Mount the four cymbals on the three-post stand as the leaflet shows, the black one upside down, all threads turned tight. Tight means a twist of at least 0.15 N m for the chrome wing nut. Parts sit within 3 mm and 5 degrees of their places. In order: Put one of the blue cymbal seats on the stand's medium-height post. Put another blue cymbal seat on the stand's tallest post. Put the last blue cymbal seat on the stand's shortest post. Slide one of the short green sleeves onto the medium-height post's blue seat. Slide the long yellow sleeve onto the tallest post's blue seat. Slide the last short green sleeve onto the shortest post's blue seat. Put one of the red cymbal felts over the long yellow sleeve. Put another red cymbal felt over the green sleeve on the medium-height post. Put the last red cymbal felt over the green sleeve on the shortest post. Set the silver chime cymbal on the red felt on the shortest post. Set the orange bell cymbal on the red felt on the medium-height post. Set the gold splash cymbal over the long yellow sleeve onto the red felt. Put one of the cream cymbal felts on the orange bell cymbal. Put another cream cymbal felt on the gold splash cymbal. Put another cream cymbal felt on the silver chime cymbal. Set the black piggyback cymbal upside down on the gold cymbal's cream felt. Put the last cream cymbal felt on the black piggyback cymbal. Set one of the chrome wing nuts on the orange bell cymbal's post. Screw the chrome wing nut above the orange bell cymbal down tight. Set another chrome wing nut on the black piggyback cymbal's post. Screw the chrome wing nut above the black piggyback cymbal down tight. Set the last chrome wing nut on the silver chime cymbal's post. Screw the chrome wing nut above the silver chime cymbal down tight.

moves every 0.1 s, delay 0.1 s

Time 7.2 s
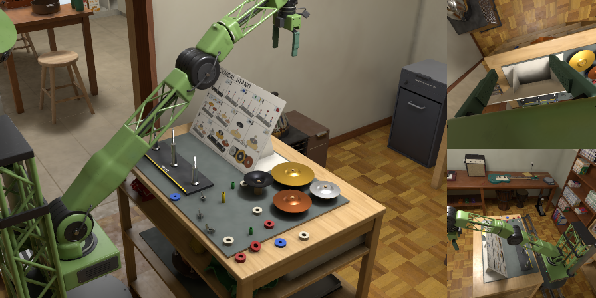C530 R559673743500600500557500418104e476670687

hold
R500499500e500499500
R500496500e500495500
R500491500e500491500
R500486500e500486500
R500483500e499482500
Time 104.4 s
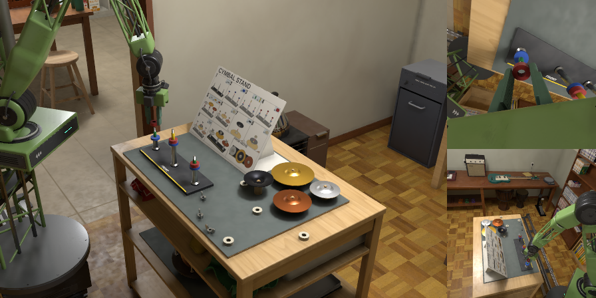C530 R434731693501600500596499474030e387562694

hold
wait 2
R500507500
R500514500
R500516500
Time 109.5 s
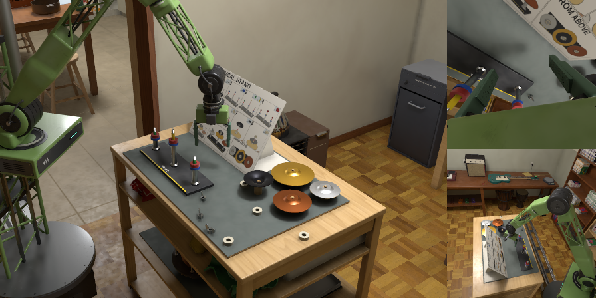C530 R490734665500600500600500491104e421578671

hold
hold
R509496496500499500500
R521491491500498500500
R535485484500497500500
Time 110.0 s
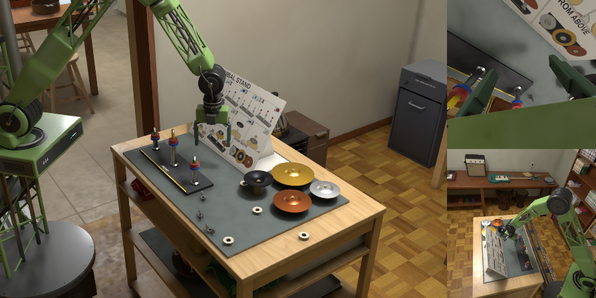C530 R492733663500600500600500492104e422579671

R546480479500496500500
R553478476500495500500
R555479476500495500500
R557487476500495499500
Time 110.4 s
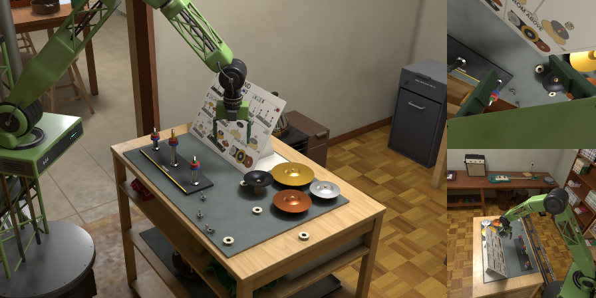C530 R513724654499600500600501499104e429586666

R557499475500495499500
R557513475500495500500
R556522475499495499500
R556526476499495499500
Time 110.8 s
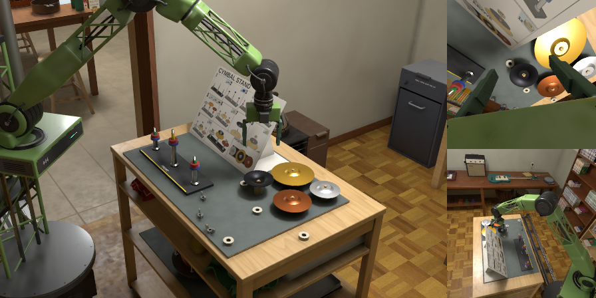C530 R538725644499600500600501507104e444603659

R555526476500495499500
R554525476500495499500
R551524477500495499500
R547522480500496499500
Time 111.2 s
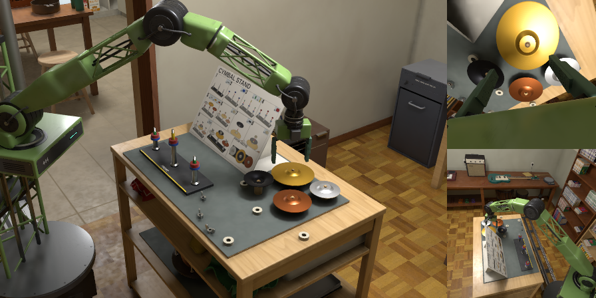C530 R559735634499600500599501513104e457622654

R543521481500496499500
R538518484499497499500
R529515488499498499500
R519509492500498499500
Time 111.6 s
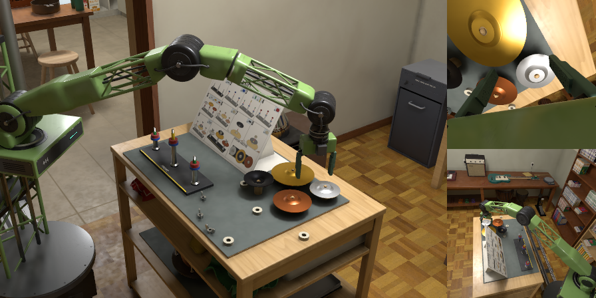C530 R580744626499600500598501520104e471654649

R509504495
hold
R501500500
hold
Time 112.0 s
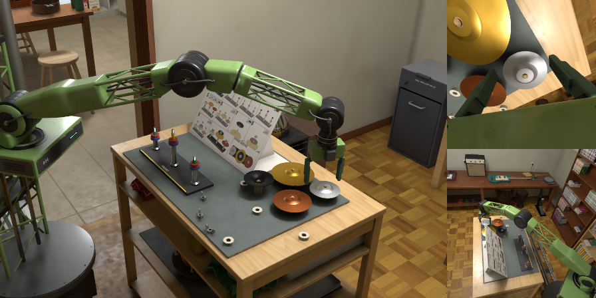C530 R583745624500600500598500521104e473659648

hold
hold
hold
hold
R500507501
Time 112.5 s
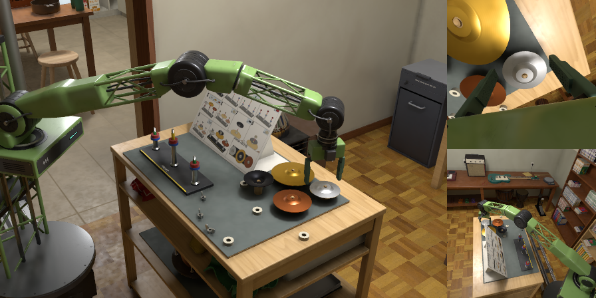C530 R584745624500600500598500521104e473659648

R500514501
R500517499
R501514496
R502509492
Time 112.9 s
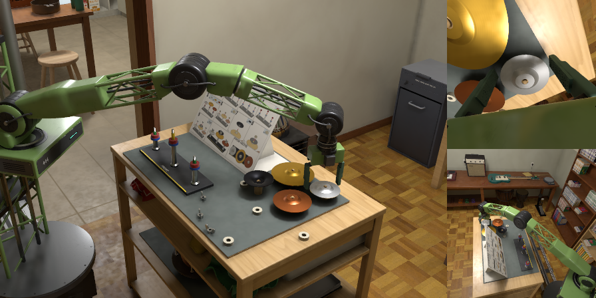C530 R584751623500600500598500521104e474662647

R502505488
R502500488
R502500491
R502500495
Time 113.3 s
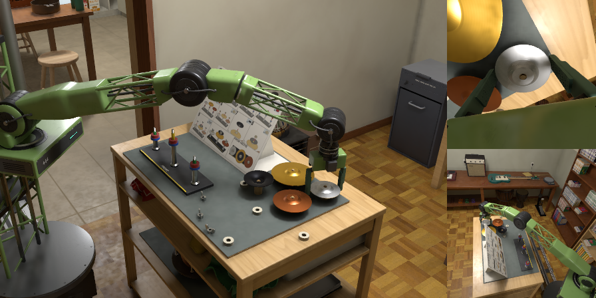C530 R585753619500600500598500521104e474666644

R501500497
hold
hold
R500500500500500500488
hold
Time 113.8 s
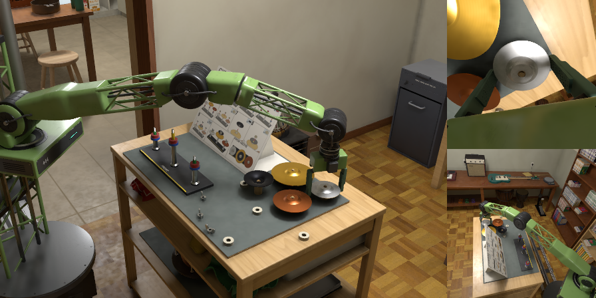C530 R585753618500600500598500521104e475667644

hold
hold
hold
hold
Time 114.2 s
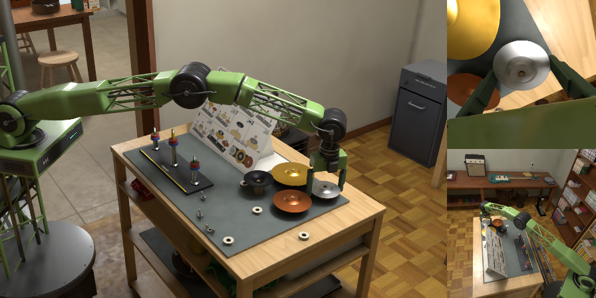C530 R585753618500600500598500521100e475667644

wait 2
R500490500
R499479500
R493471503500502500500
R485471507500505500500
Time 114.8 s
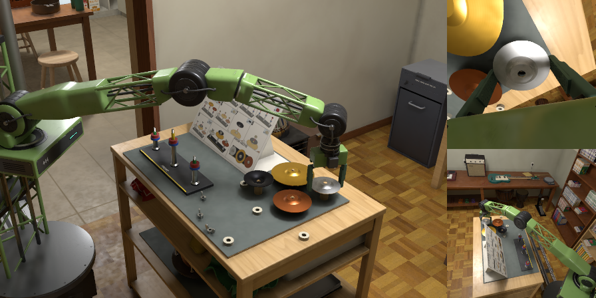C530 R584745618500600500598500520100e473661644

R475474513499507501500
R469480516499509501500
R465482518500510501500
R460479520500511501500
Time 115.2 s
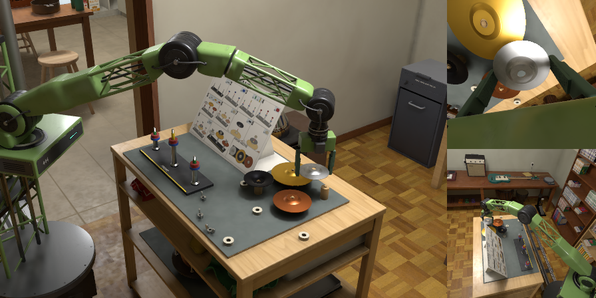C530 R571736625500600499600500507100e464637649

R455477522499513501500
R451475524499514501500
R449474525499515501500
R447474527499515501500
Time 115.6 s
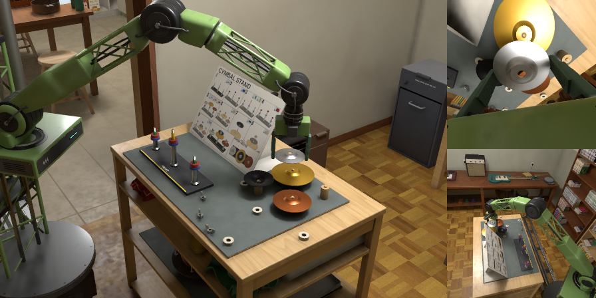C530 R550726635499600498599501485100e449610656

R447477528499515501500
R445483527500516502500
R444491528500517502500
R443495529499517501500
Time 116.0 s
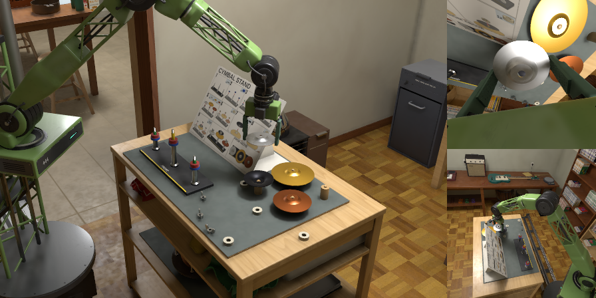C530 R525719647497600497592501461100e433590664

R443496530499516501500
R443496528499516502500
R443497529499517502500
R443497529500517501500
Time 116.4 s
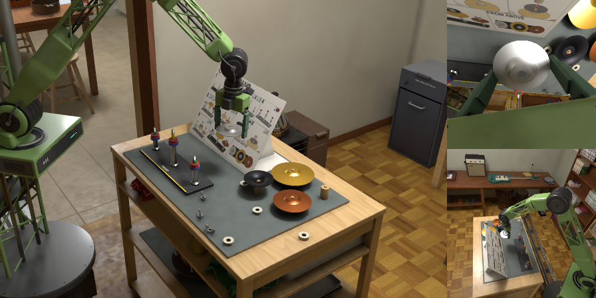C530 R499717660496600496579501439100e418576671

R443497529500517501500
R443497529499517502500
R443498529499516502500
R443497529500516501500
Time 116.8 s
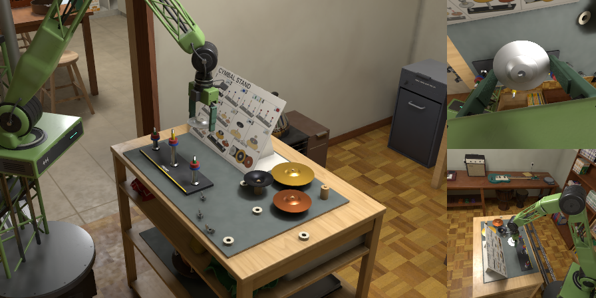C530 R474716673494600496561501421100e403565678

R444498529500517501500
R445505529499517501500
R447516528499516502500
R453526525500514502500
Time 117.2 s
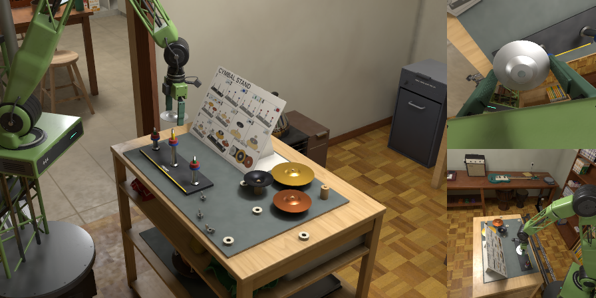C530 R449719685492600497539500408100e391559685

R460532522500512501500
R470528516500509501500
R480519510500505501500
R490510505500503500500
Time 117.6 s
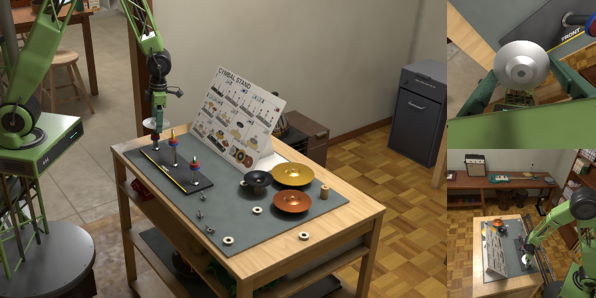C530 R434731692491600498526500404100e396561690

hold
R499500501
R500500500
hold
hold
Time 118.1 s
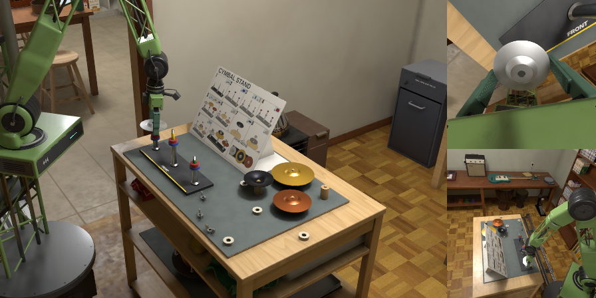C530 R434732693491600498525500403100e396562690

hold
R500506500
R501512500
R501514500
R500512500
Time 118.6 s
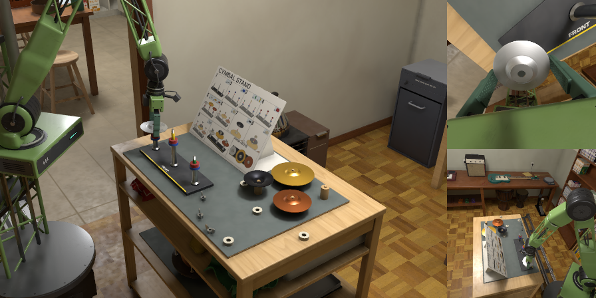C530 R434736693491600498525500403100e401564691

R500511500
R501510500
R500507500
R499505500
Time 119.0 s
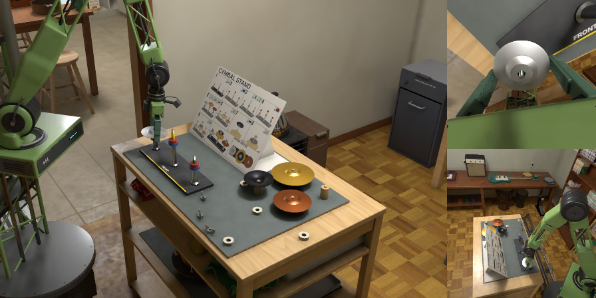C530 R434741693491600498525500403100e406567691

R499504500
R500504500
hold
hold
